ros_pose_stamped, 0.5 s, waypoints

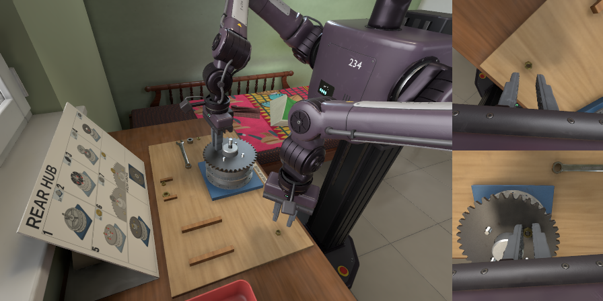R 456 -82 133, 0 -1 -100, 9 -100 1, 13. L 371 187 73, 0 0 -100, 69 -72 0, 24. Base. Camera 633 459 552, -28 -74 -61, -94 34 2
right_pose: {position: {x: 0.4559, y: -0.0820, z: 0.1332}, orientation: {x: 0.999, y: 0.047, z: 0.002, w: 0.004}}
right_gripper: {position: 0.0133}
left_pose: {position: {x: 0.3709, y: 0.1867, z: 0.0726}, orientation: {x: 0.927, y: 0.374, z: -0.002, w: 0.001}}
left_gripper: {position: 0.0241}
base: {forward: 0.0000, left: 0.0000, turn_left: 0.000}

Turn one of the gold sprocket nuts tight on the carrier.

right_pose: {position: {x: 0.4543, y: -0.0858, z: 0.1325}, orientation: {x: 0.883, y: -0.470, z: 0.002, w: 0.002}}
right_gripper: {position: 0.0067}
left_pose: {position: {x: 0.3710, y: 0.1866, z: 0.0726}, orientation: {x: 0.927, y: 0.374, z: -0.002, w: 0.001}}
base: {forward: 0.0001, left: 0.0000, turn_left: 0.000}
